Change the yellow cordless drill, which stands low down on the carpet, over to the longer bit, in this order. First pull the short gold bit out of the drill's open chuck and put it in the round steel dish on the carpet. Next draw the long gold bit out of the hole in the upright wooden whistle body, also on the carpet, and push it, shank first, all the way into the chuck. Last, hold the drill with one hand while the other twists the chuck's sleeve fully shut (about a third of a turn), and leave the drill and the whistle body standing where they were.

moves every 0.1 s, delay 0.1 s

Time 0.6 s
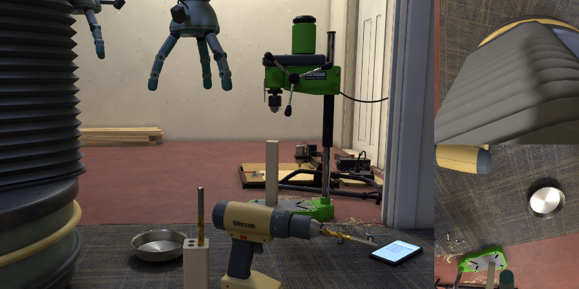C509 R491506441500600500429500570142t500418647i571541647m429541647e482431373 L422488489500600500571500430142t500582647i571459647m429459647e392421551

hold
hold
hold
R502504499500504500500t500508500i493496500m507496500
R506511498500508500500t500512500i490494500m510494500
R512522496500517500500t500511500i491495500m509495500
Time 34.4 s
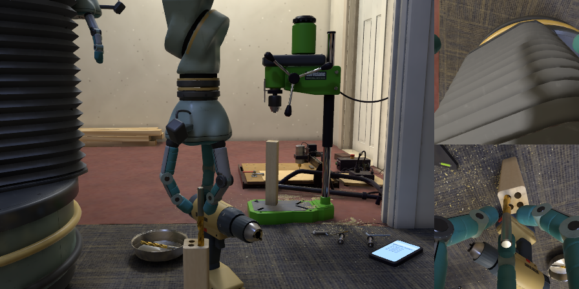C509 R495548387500600500429500570019t500484647i515509647m484509646e479425363 L422490489500600500571500430123t500570647i560465647m440465647e392423551

Rt500506500i495497500m504498500 Lt500495500i490506500m510506500
Rt500506500i495497500m504497500 Lt500495500i491505500m509505500
Rt500506500i495497500m504497500 Lt500493500i490506500m510506500
Ri495497500m504497500 Lt500492500i490506500m510506500
Rt500504497i494497496m505497497 Lt500492500i490506500m510506500
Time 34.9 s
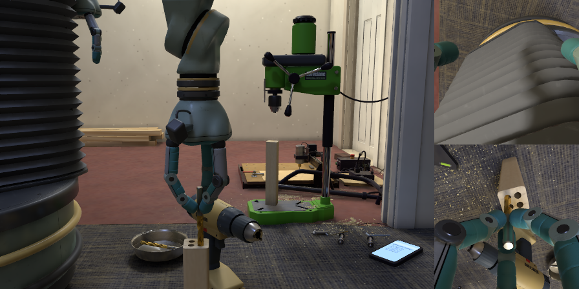C509 R495548387500600500429500570006t500491648i510506648m488507647e479425363 L422490489500600500571500430098t500561647i547473647m453473647e392423551

Rt500509494i487493491m512493492 Lt500492500i490506500m510506500
Rt500515490i481489486m519490487 Lt500491500i490506500m510506500
Rm519490487 Lt500492500i489506500m511506500
Lt500489500i489506500m511506500
Lt500488500i489506500m511506500
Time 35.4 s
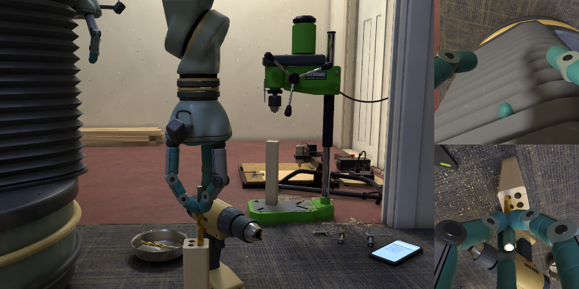C509 R495548387500600500429500570003t500493646i508504646m489506646e479425363 L422490489500600500571500430062t500547647i530482647m470482647e392423551

Rm518490488 Lt500488500i495503500m505503500
Lt500487500i496502500m504502500
Lt500496499i497502499m503502499
Lt500496498i492505497m508505497
Lt500496500i499500500m501500500
